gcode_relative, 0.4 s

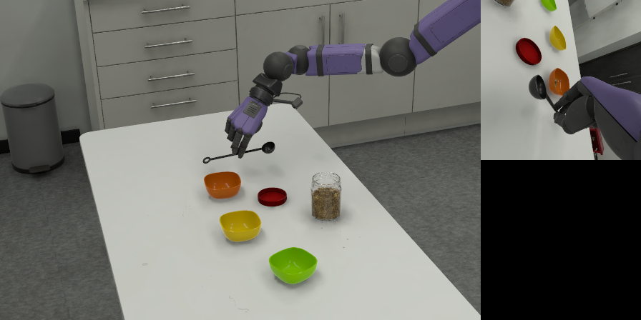R 656 -172 67, 30 -25 -92, 64 77 0, 0, tips 14 41 121, 24 56 121, 6 55 122, -8 29 64, -17 31 57. Camera 1121 1599 971, -23 -86 -45, -96 27 -4

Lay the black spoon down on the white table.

G91 G1 X-14.9 Y-11.9 Z-29.0 A4.4 B5.6 C-3.7 S0.0
